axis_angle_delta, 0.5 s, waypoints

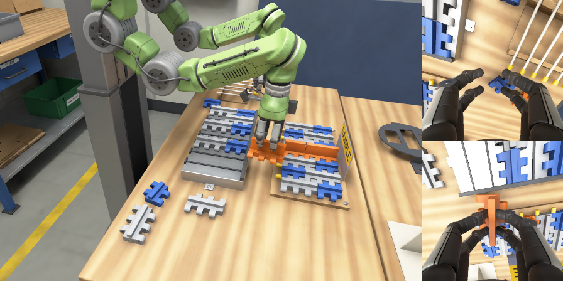R 452 -225 970, 0 -1 -100, 15 99 -1, 7, tips 19 -12 146, 18 11 146, -18 11 147, -18 -12 146. L 399 175 947, 0 0 -100, -28 96 0, 32, tips 19 24 147, 18 -24 147, -18 -24 147, -18 24 146. Base. Camera 437 -896 1434, -17 80 -58, 97 23 3

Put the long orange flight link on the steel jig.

right position: -8.2 9.6 -0.2; rotation: 0.04 0.05 1.00 7.1; gripper: 0.0; thumb: 0.0 1.1 -0.4; index: 0.0 -1.6 -0.7; middle: 0.0 -1.6 -0.7; ring: 0.0 1.6 -0.7
left position: 0.0 0.0 0.0; rotation: 0.15 0.10 -0.98 0.5; gripper: 3.1; thumb: 0.0 -0.1 0.0; index: 0.0 0.0 0.0; middle: 0.0 0.0 0.0; ring: 0.0 -0.1 0.0
base: 0.0 0.0 0.0
